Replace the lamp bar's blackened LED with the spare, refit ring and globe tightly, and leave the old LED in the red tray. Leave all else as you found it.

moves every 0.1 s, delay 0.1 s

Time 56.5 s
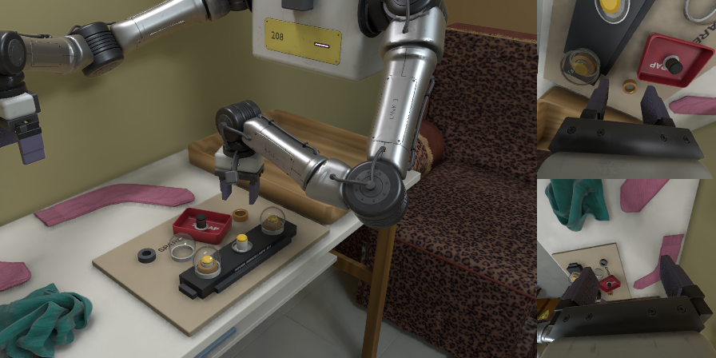C529 R385599463500600500424500565094e401572540 L484641496500600500404500529051e546608442

L500524530501505500500e490512519
L500534514501504500500e501510512
L500532503
L500522500500501500500
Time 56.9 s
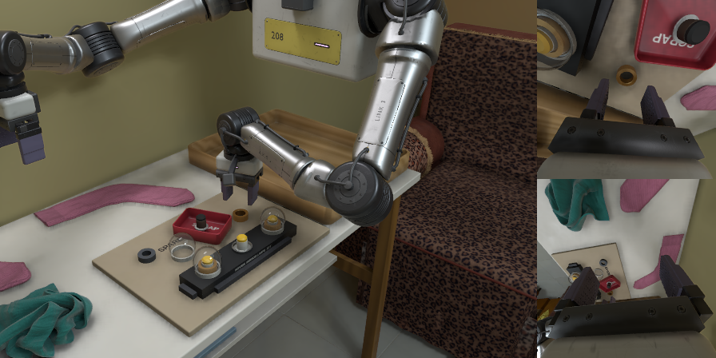C529 R385599463500600500424500565094e401572540 L483652507500600500406500535051e540612449

L500511500
hold
hold
hold
L500507499
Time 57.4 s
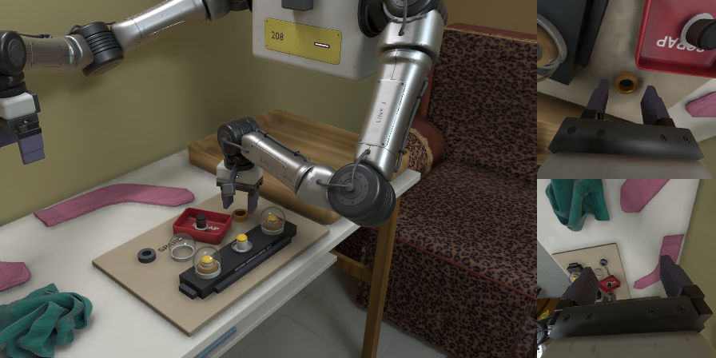C529 R385599463500600500424500565094e401572540 L483656507500600500407500536051e542613450

L500513499
L500514499
L500511500
L500507500
